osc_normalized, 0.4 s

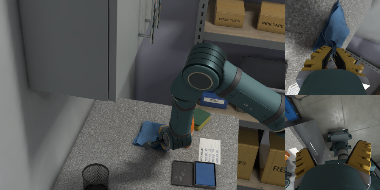R 459 75 248, 0 0 -100, 0 -100 0, 87. L 226 616 46, 65 36 -67, 55 39 74, 1. Camera -905 384 1058, 78 22 -59, 31 -95 5

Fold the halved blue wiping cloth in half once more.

[0.000, 0.000, 0.000, 0.000, 0.000, 0.000, -1.00, 0.008, 0.044, -0.017, 0.006, -0.025, -0.035, 0.97]
